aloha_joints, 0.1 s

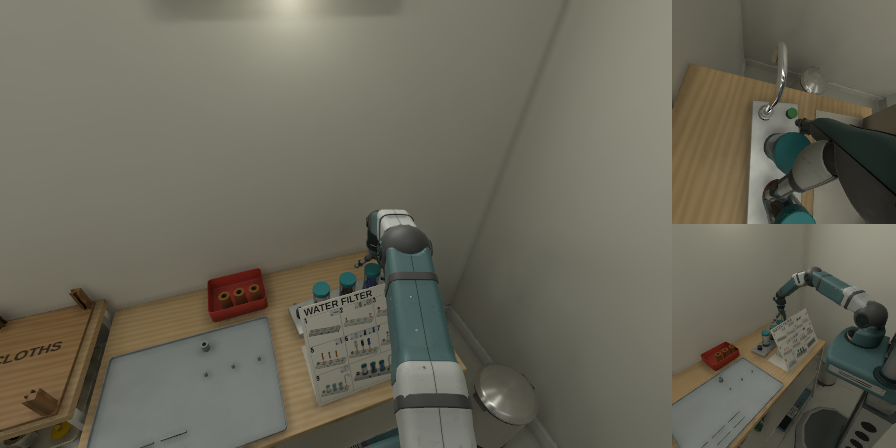R joints 19 69 57 54 105, 697 -188 136, 34 50 -80, -45 -66 -60, 96, tips 11 20 128, 26 140 101, 4 145 110. Torso joints 756. Base. Camera 21 146 940, 74 -25 -62, -32 -95 0
[0.330, 1.200, 0.994, 0.945, 1.838, 1.00, 0.011, 0.020, 0.128, 0.026, 0.140, 0.101, 0.004, 0.145, 0.110, 0.756, 0.000, 0.000, 0.000]

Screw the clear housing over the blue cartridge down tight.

[0.342, 1.205, 0.982, 0.952, 1.333, 1.00, 0.012, 0.020, 0.128, 0.026, 0.143, 0.097, 0.004, 0.145, 0.109, 0.756, 0.000, 0.000, 0.000]
